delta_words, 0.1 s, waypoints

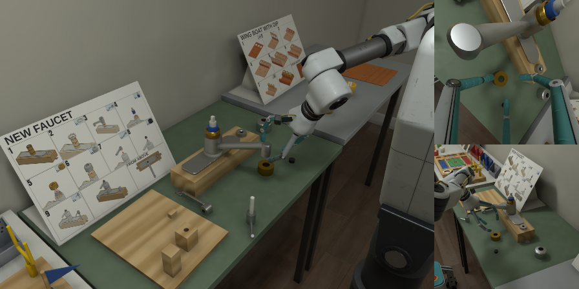R 170 618 892, -34 85 40, 25 -34 91, 67, tips 0 -40 200, 35 20 200, -35 20 200. Base. Camera 718, 0 56 83, 100 0 0

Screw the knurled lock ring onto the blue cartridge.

R left 7 down 20 away 9 tipnear 5 tipright 5 close 1t500500500i500500500m501499500 B500500500
